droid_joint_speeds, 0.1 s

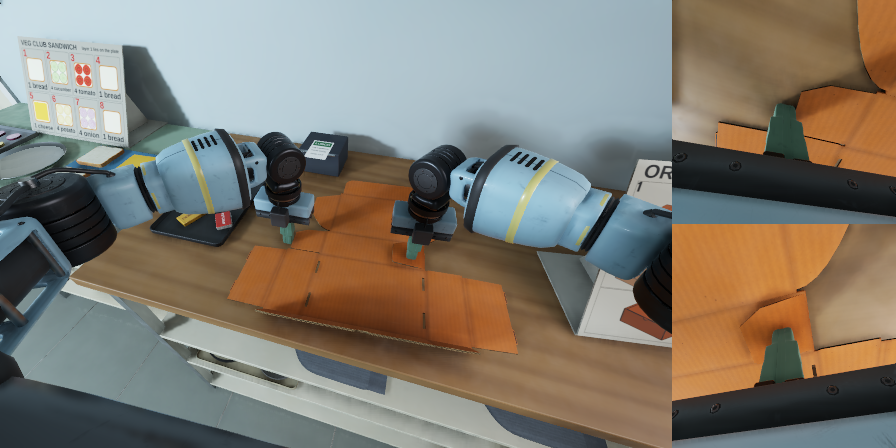R joints 107 13 -95 68 87 -81 55, 580 -65 19, 1 1 -100, 1 -100 -1, 0. L joints 100 32 -85 78 78 -89 47, 573 212 13, -1 5 -100, 1 -100 -5, 0. Torso joints 437. Base. Camera 174 17 491, 69 14 -71, 20 -98 0

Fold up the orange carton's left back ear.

[0.00, 0.00, 0.00, 0.00, 0.00, 0.00, 0.00, 1.00, 0.03, -0.03, 0.02, -0.01, 0.02, -0.04, 0.00, 1.00, 0.000, 0.000, 0.000, 0.00]
